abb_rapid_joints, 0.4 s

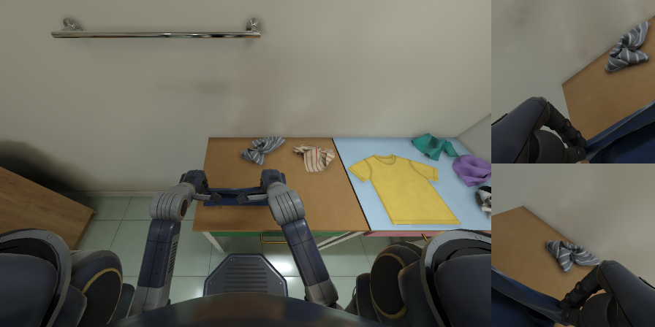R joints 23 -12 -53 125 -28 -74 23, 387 -70 898, 16 4 -99, 99 0 16, 0, tips 15 39 126, 24 49 125, 7 51 126, -10 43 56, -22 42 51. L joints 2 -16 -10 129 -6 -67 8, 392 159 884, 16 -4 -99, -99 -1 -16, 0, tips 16 -37 126, 23 -47 125, 8 -49 126, -10 -43 56, -22 -42 51. Torso joints 596. Base. Head 0 54. Camera 104 0 1447, 58 0 -81, 0 -100 0
T_ROB_R: MoveAbsJ [23.1,-12.1,-53.4,125.5,-27.6,-74.2,23.5], vmax, fine, tool0;
T_ROB_R: g_MoveTo 0.0;
T_ROB_R: Set_thumb [15.3,39.2,125.7];
T_ROB_R: Set_index [24.3,49.4,125.5];
T_ROB_R: Set_middle [6.7,50.7,126.3];
T_ROB_R: Set_ring [-9.7,42.7,55.6];
T_ROB_R: Set_little [-21.8,41.7,51.0];
T_ROB_L: MoveAbsJ [2.1,-15.5,-10.1,128.7,-6.4,-67.5,7.6], vmax, fine, tool0;
T_ROB_L: g_MoveTo 0.0;
T_ROB_L: Set_thumb [15.6,-37.3,125.7];
T_ROB_L: Set_index [23.2,-47.3,124.8];
T_ROB_L: Set_middle [7.9,-49.2,126.4];
T_ROB_L: Set_ring [-10.0,-42.7,55.8];
T_ROB_L: Set_little [-21.8,-42.0,50.8];
Set_torso [596.3];
Set_base [0.0,0.0,0.0];
Set_head [0.1,54.5];

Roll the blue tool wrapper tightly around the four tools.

T_ROB_R: MoveAbsJ [18.8,-24.2,-47.4,127.3,-33.3,-63.0,21.3], vmax, fine, tool0;
T_ROB_R: Set_thumb [15.4,52.4,121.7];
T_ROB_R: Set_index [22.4,43.8,123.6];
T_ROB_R: Set_middle [5.9,44.4,123.3];
T_ROB_R: Set_ring [-9.8,42.8,55.2];
T_ROB_R: Set_little [-21.1,40.8,51.9];
T_ROB_L: MoveAbsJ [1.6,-24.0,-9.6,130.7,-7.7,-59.1,7.7], vmax, fine, tool0;
T_ROB_L: Set_thumb [16.0,-51.5,121.3];
T_ROB_L: Set_index [22.2,-43.9,123.7];
T_ROB_L: Set_middle [6.1,-42.0,122.6];
T_ROB_L: Set_ring [-10.1,-42.9,55.4];
T_ROB_L: Set_little [-21.2,-41.1,51.4];
Set_base [-0.2,-0.1,0.0];
Set_head [0.0,54.5];
